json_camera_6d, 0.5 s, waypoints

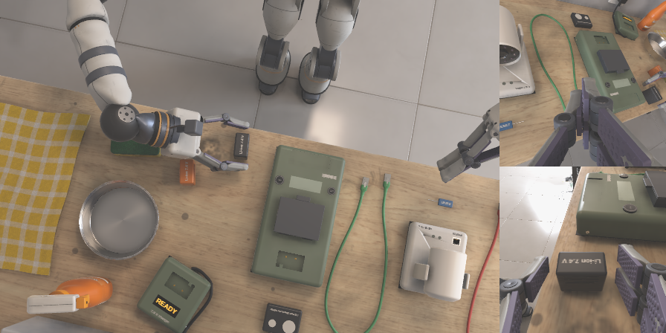R -23 -41 972, 86 16 49, -10 99 -14, 70. L 328 5 820, -65 55 52, -75 -55 -37, 0. Camera 990, 0 -14 -99
{"right": {"position": [-0.023, -0.041, 0.972], "rotation": [0.500, -0.073, -0.863, -0.099, 0.985, -0.140], "gripper": 0.070}, "left": {"position": [0.328, 0.005, 0.820], "rotation": [-0.086, 0.634, -0.769, -0.753, -0.547, -0.366], "gripper": 0.000}}

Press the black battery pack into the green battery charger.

{"right": {"position": [-0.023, -0.040, 0.972], "rotation": [0.500, -0.073, -0.863, -0.099, 0.985, -0.140], "gripper": 0.019}, "left": {"position": [0.328, 0.005, 0.821], "rotation": [-0.086, 0.634, -0.769, -0.753, -0.546, -0.367], "gripper": 0.000}}
